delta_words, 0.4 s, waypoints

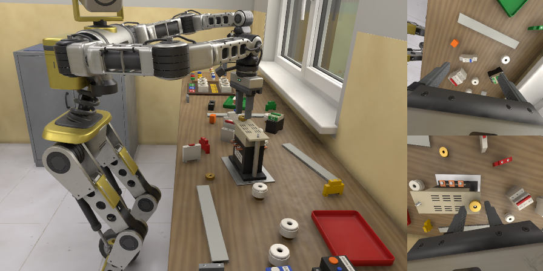R 136 331 980, 0 100 0, -45 0 89, 42. L 153 277 1321, 0 100 0, 98 0 22, 110. Base. Camera 502, 1 39 92, 100 -3 0

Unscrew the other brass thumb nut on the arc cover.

R down 13 cw 31 L tipaway 0 B500500500
